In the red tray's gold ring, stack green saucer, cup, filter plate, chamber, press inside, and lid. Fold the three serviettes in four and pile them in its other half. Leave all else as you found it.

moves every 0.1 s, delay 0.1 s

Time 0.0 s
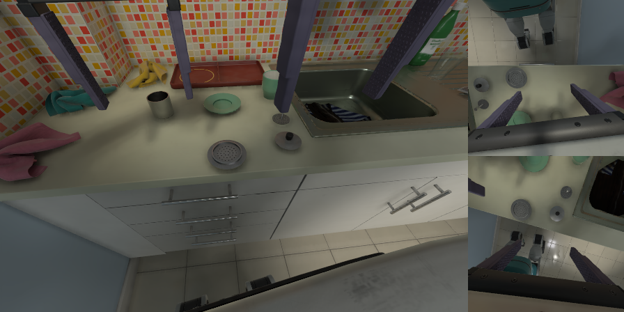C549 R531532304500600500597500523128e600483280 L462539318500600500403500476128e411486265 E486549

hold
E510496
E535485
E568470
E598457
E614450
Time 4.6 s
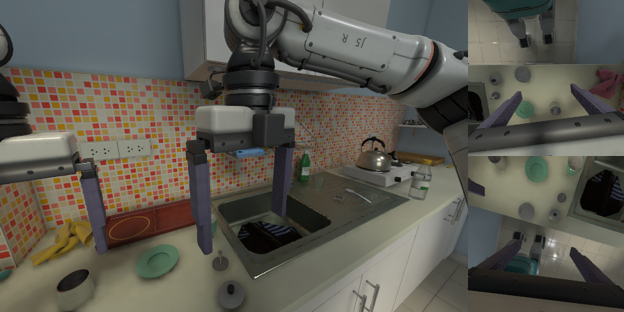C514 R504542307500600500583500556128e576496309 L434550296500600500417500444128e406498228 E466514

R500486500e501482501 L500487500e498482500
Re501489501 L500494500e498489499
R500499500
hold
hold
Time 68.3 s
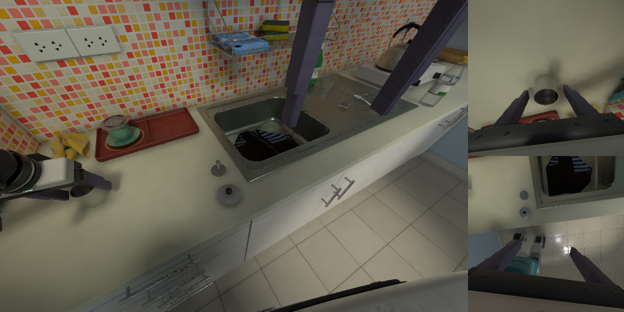C546 R534533302500600500598500519128e602484276 L400600316487591540405500470091e365524229 E488546

L500503501
hold
hold
hold
L500500500500499500497
hold
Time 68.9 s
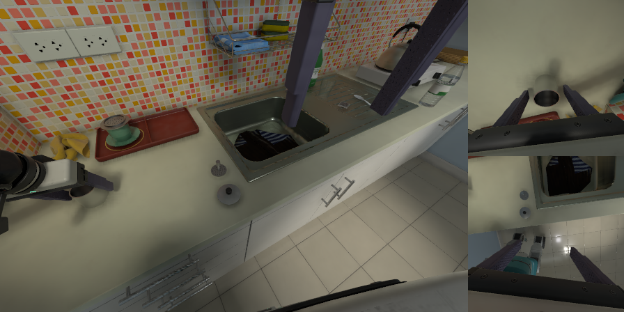C546 R534533302500600500598500519128e602484276 L399601317487591540405500470091e365525230 E488546

hold
L500500500500501500497
hold
L500500500500500500497
hold
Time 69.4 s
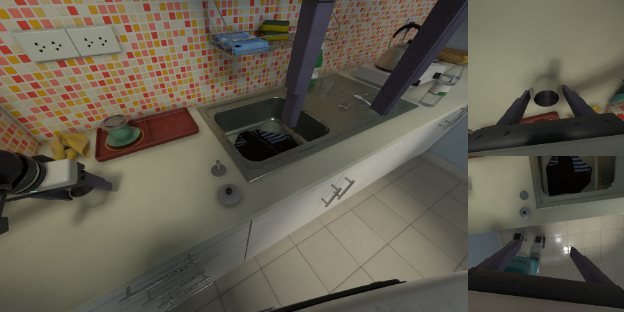C546 R534533302500600500598500519128e602484276 L399601317487591540405500470085e365525230 E488546

L500500500500500500497
hold
L500500500500500500497
hold
L500500500500500500497
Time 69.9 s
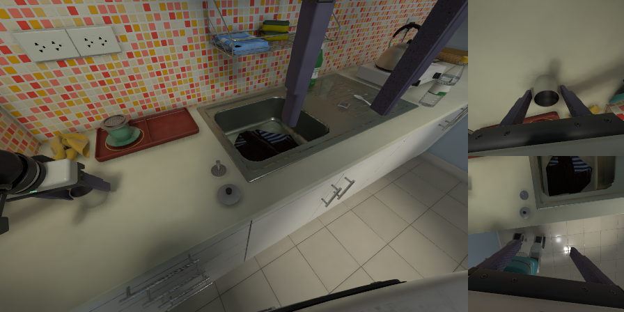C546 R534533302500600500598500519128e602484276 L399601317487591540405500470076e365525230 E488546

hold
L500500500500500500497
hold
L500500500500500500497
hold
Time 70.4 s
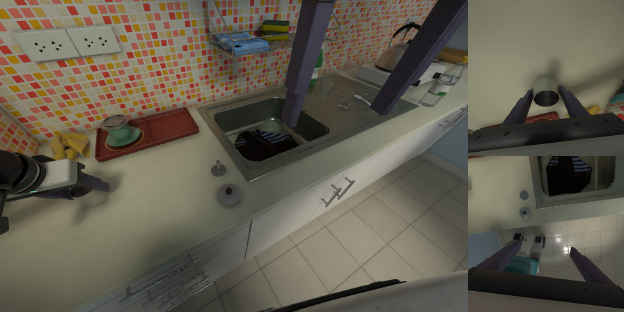C546 R534533302500600500598500519128e602484276 L399601317487591540405500470070e365525230 E488546

L500500500500500500497
hold
L500500500500500500497
hold
L500500500500500500497
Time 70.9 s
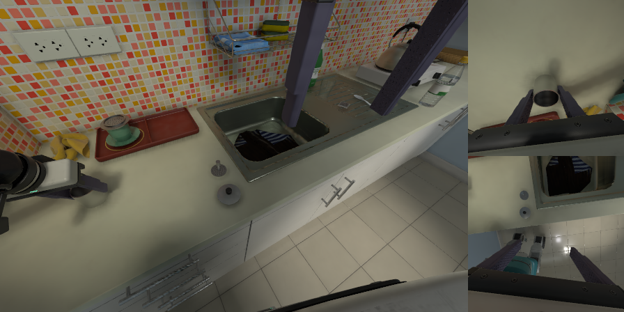C546 R534533302500600500598500519128e602484276 L399601317487591540405500470062e365525230 E488546

hold
L500500500500500500497
L500500500500500500497
L500500500500500500497
hold
L500500500500500500497
hold
L500499500
L500496501
L499492502
L499488503
L499485505
L499482509
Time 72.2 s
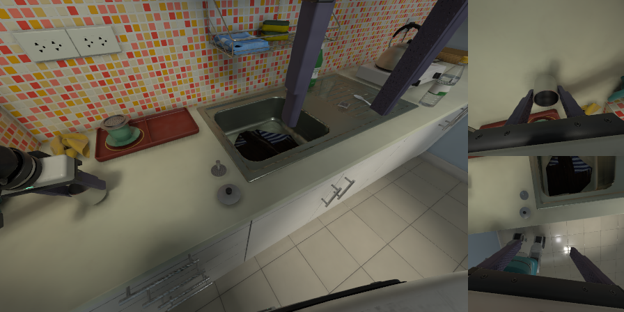C546 R534533302500600500598500519128e602484276 L399598317487591540405500470061e365524230 E488546

L499481514
L499481520
L499481527500501500500
L498482533500502500500
L498483536
